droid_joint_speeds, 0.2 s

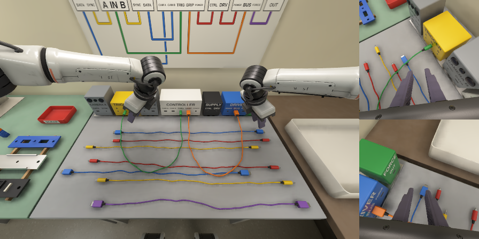R joints 98 39 -114 92 -107 90 -49, 527 -340 62, 12 -48 -87, -97 -23 0, 30. L joints 100 20 -109 90 -102 95 -44, 528 190 95, 20 46 -87, 92 -38 1, 30. Torso joints 329. Base. Head 0 48. Camera 149 0 497, 67 0 -74, 0 -100 0

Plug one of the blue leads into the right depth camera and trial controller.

[-0.08, -0.05, 0.05, -0.24, 0.18, 0.17, 0.38, 0.77, -0.10, 0.18, -0.04, -0.09, 0.07, 0.09, 0.40, 0.77, 0.000, 0.000, 0.000, 0.00, 0.00, 0.00]
